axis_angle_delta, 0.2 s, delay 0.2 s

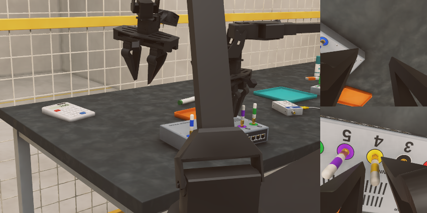R 385 -3 85, 1 -1 -100, -21 98 -1, 19. L 488 203 189, 15 -10 -98, 96 24 12, 36. Camera -217 846 376, 69 -68 -26, -70 -71 2

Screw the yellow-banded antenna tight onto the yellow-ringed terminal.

right position: 0.0 0.0 0.0; rotation: -0.01 0.02 1.00 50.5
left position: 0.0 0.0 0.0; rotation: 0.33 0.10 -0.94 0.1
